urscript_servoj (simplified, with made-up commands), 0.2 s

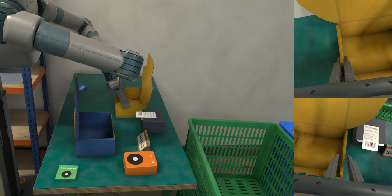R joints 75 7 -108 110 -136 87 -65, 535 48 83, 45 -3 -89, -8 -100 0, 28. L joints 58 55 -95 121 30 -66 77, 551 272 40, 46 -3 -89, -6 -100 0, 8. Torso joints 810. Base. Camera 358 -1138 695, 21 88 -43, 98 -19 9
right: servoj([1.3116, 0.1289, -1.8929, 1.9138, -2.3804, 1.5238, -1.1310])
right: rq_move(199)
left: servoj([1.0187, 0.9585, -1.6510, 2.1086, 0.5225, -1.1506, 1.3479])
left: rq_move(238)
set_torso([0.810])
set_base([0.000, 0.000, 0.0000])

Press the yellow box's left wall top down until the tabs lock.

right: servoj([1.3968, 0.1172, -1.8196, 1.9331, -2.2576, 1.5243, -1.2130])
right: rq_move(202)
left: servoj([1.0176, 0.9587, -1.6519, 2.1033, 0.5272, -1.1441, 1.3456])
left: rq_move(254)
set_base([0.000, 0.000, -0.0002])
